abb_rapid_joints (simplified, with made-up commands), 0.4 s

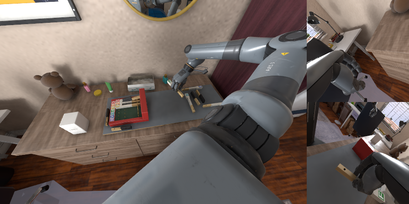R joints 16 106 -38 95 145 -66 -98, 407 -510 145, 1 0 -100, 17 98 0, 7, tips 17 36 122, 25 60 124, 6 59 123, -14 42 57. L joints -35 71 16 127 40 -58 56, 439 453 175, 1 -1 -100, -90 -43 -1, 23, tips 17 -27 124, 25 -67 125, 6 -67 125, -14 -68 121. Torso joints 700. Base. Head -38 52. Camera 109 -81 650, 49 -36 -79, -61 -79 -2
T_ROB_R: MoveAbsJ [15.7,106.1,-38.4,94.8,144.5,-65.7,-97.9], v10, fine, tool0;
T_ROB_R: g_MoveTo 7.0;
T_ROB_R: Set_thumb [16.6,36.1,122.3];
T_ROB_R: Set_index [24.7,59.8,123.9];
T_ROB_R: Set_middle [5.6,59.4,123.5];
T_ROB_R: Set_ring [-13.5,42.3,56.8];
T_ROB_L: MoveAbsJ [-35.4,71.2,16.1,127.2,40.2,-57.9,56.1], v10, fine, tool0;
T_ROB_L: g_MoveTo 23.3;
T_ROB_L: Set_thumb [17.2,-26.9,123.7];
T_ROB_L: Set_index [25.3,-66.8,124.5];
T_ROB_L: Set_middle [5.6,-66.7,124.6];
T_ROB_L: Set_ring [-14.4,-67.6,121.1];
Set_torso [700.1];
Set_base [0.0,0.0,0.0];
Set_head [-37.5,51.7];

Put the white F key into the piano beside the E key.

T_ROB_R: MoveAbsJ [30.3,94.2,-40.1,99.4,131.0,-76.9,-92.5], v300, fine, tool0;
T_ROB_R: g_MoveTo 0.0;
T_ROB_R: Set_thumb [18.9,55.0,115.2];
T_ROB_R: Set_index [23.7,49.1,120.0];
T_ROB_R: Set_middle [5.6,51.4,119.6];
T_ROB_R: Set_ring [-13.3,41.6,57.3];
T_ROB_L: MoveAbsJ [-35.4,71.3,16.3,127.1,40.4,-57.9,55.9], v10, fine, tool0;
T_ROB_L: g_MoveTo 23.5;
T_ROB_L: Set_thumb [17.2,-26.6,123.7];
T_ROB_L: Set_index [25.4,-66.5,124.9];
T_ROB_L: Set_middle [5.6,-66.8,124.7];
T_ROB_L: Set_ring [-14.9,-68.0,121.2];
Set_torso [699.1];
Set_base [-0.1,0.2,0.0];
